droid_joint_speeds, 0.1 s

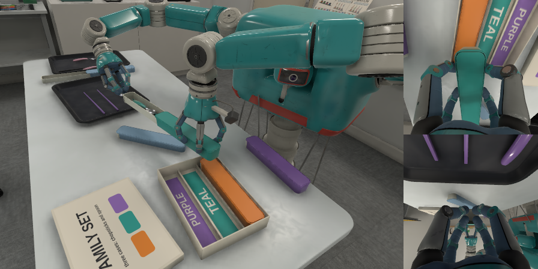R joints 54 86 -54 85 138 -75 -131, 469 -387 94, 2 70 -72, -70 52 49, 14, tips 0 -13 123, 13 0 122, 0 14 122, -13 0 122. L joints 111 25 -92 79 -70 76 117, 473 -9 101, 0 0 -100, 72 70 -1, 56, tips 0 34 122, 35 0 122, 0 -35 123, -35 0 122. Torso joints 302. Base. Camera 825 326 455, -60 -56 -57, -71 70 6

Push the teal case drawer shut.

[-0.16, -0.12, 0.06, 0.10, 0.18, 0.19, -0.07, 0.89, 0.000, 0.000, 0.000, 0.000, 0.000, 0.000, 0.000, 0.000, 0.000, 0.000, 0.000, 0.000, 0.00, 0.02, 0.00, 0.03, 0.00, -0.01, 0.01, 0.67, 0.000, 0.000, 0.000, 0.000, 0.000, 0.000, 0.000, 0.000, 0.000, 0.000, 0.000, 0.000, -0.001, 0.000, 0.000, 0.00]
